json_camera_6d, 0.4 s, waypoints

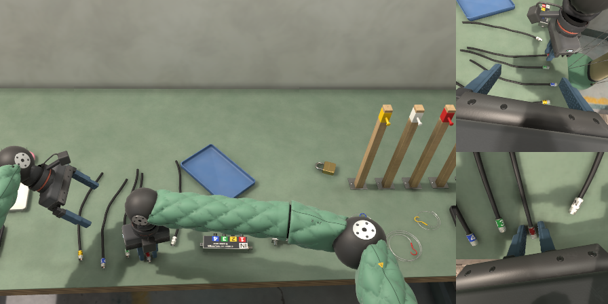R -210 267 1455, -6 67 74, 95 -18 24, 23. L -350 130 1399, 70 48 53, 0 74 -67, 110. Camera 2099, 7 -67 -74
{"right": {"position": [-0.210, 0.267, 1.455], "rotation": [-0.292, -0.722, 0.628, 0.955, -0.178, 0.239], "gripper": 0.023}, "left": {"position": [-0.350, 0.130, 1.399], "rotation": [0.717, -0.472, -0.513, 0.004, 0.739, -0.674], "gripper": 0.110}}

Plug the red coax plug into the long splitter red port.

{"right": {"position": [-0.210, 0.263, 1.450], "rotation": [-0.291, -0.722, 0.627, 0.955, -0.176, 0.240], "gripper": 0.000}, "left": {"position": [-0.350, 0.130, 1.400], "rotation": [0.717, -0.472, -0.513, 0.004, 0.738, -0.674], "gripper": 0.110}}
